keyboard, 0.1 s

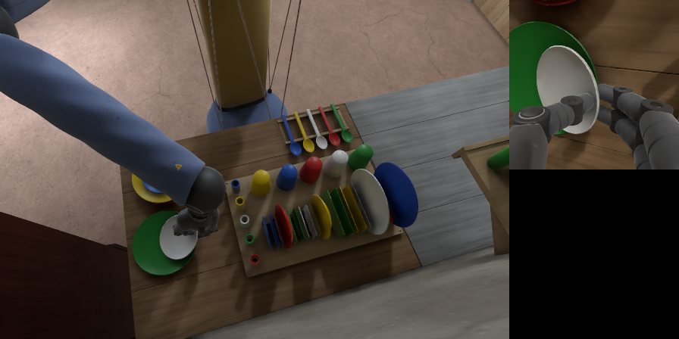R -173 869 171, -24 97 -7, 93 25 26, 0, tips 0 -12 176, 15 10 178, -15 11 177. Base. Camera 927, 1 92 39, 100 -1 0

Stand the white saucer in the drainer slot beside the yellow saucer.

> r14 w1 l2
